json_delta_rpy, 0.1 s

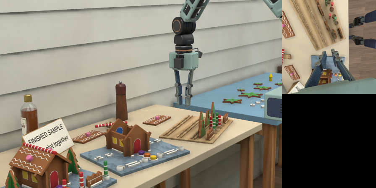R 478 24 163, 1 1 -100, -100 -10 -1, 22. Base. Camera -417 1389 549, 61 -76 -22, -78 -62 -3

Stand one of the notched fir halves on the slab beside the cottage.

{"arm": {"position": {"x": -12.6, "y": -17.5, "z": -3.2}, "rotation": {"roll": 0.0, "pitch": 0.1, "yaw": 1.4}}}
